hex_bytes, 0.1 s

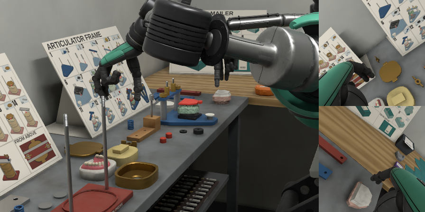R 204 392 1738, 0 100 0, 32 1 95, 95, tips 15 -8 124, 23 101 126, 6 102 126, -10 40 67, -22 40 59. L -98 305 1214, 0 100 0, 92 0 -39, 73, tips 15 -3 125, 24 -91 126, 6 -91 125, -10 -40 66, -22 -39 60. Base. Camera 479, 0 27 96, 100 1 0

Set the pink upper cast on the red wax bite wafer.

7FA84280A8008008000298008008008008008008008008008008008008008008008008008008008008003C4800800800800800800800800800800800800800800800800800800
